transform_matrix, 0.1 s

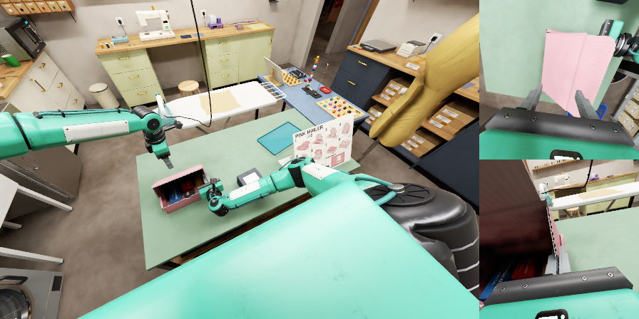R 601 -62 99, 97 3 -24, 3 -100 -1, 2. L 633 61 272, -1 1 -100, -100 -3 1, 67. Base. Head -25 52. Camera 124 -33 808, 56 -27 -79, -43 -90 0
right matrix: 0.239 0.027 0.971 0.601 -0.001 -1.000 0.028 -0.062 0.971 -0.008 -0.238 0.099; gripper: 0.002
left matrix: 0.030 -1.000 -0.006 0.633 -1.000 -0.030 0.005 0.061 -0.005 0.006 -1.000 0.272; gripper: 0.067
base: 0.000 0.000 0.000
head: -0.444 0.903

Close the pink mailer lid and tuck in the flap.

right matrix: 0.247 0.027 0.969 0.601 0.001 -1.000 0.027 -0.062 0.969 -0.006 -0.247 0.097; gripper: 0.000
left matrix: 0.029 -1.000 -0.006 0.633 -1.000 -0.029 0.005 0.060 -0.005 0.006 -1.000 0.272
